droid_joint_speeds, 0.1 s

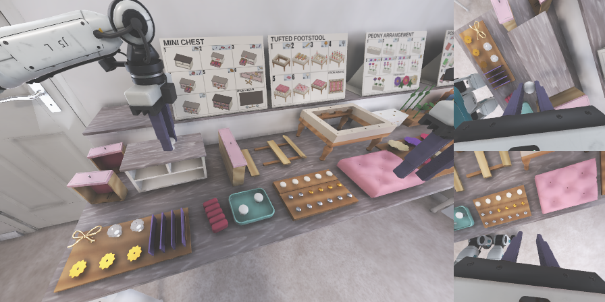R joints 117 79 -96 103 -81 108 -146, 386 -440 213, 1 0 -100, -15 -99 0, 38. L joints 107 33 -89 88 -76 101 143, 489 163 222, 0 0 -100, 100 -5 0, 30. Torso joints 295. Base. Head 0 42. Camera 154 0 491, 74 0 -67, 0 -100 0

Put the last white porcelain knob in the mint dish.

[0.00, 0.00, 0.00, 0.00, 0.00, 0.00, 0.00, 0.70, -0.10, -0.44, 0.07, 0.10, 0.00, -0.13, -0.20, 1.00, 0.000, 0.000, 0.000, 0.00, 0.00, 0.00]
